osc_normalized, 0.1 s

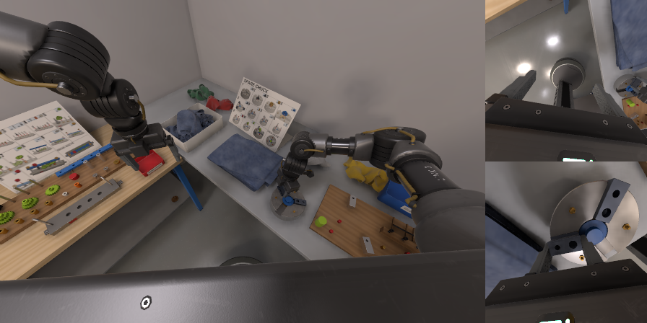R 464 -214 71, 0 2 -100, -97 -23 0, 52. L 431 238 369, 0 0 -100, 22 -97 0, 110. Base. Camera 124 -5 761, 60 -3 -80, -6 -100 0

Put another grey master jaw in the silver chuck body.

[0.002, -0.012, -0.001, -0.020, 0.002, 0.001, -0.13, 0.000, 0.000, 0.000, 0.000, 0.000, 0.000, -1.00, 0.000, 0.000, 0.000]
